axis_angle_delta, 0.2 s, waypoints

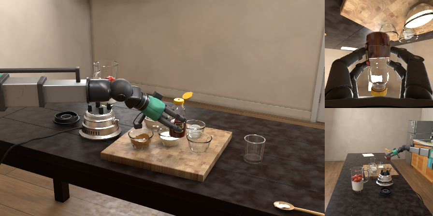R 762 521 967, 52 65 -56, -77 63 1, 50, tips 18 -34 146, 18 32 146, -18 27 146, -18 -30 146. Camera 1280 -671 1500, -41 84 -35, 90 44 1

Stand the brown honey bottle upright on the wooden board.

rotation: -0.15 -0.32 -0.94 0.1; gripper: 3.5; thumb: 0.0 2.4 -0.7; index: 0.1 -3.2 -1.1; middle: 0.1 -3.0 -1.2; ring: 0.1 3.0 -1.1
